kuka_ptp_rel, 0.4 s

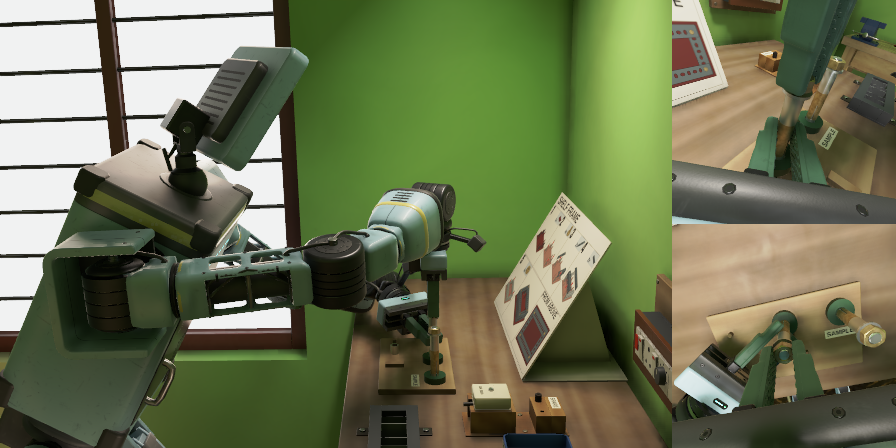R joints 120 -5 -80 59 -94 99 63, 559 64 123, 0 0 -100, 0 -100 0, 18. L joints 59 38 -40 110 -105 34 -24, 556 69 60, 49 -83 -25, -86 -51 1, 15. Torso joints 387. Base. Camera 500 -1390 662, -8 97 -25, 100 7 -4

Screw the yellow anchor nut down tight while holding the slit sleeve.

R: PTP_REL {A1 -0.36, A2 0.00, A3 0.59, A4 0.10, A5 -0.53, A6 0.27, A7 46.30}
R: GRIP(0.0)
L: GRIP(0.0)
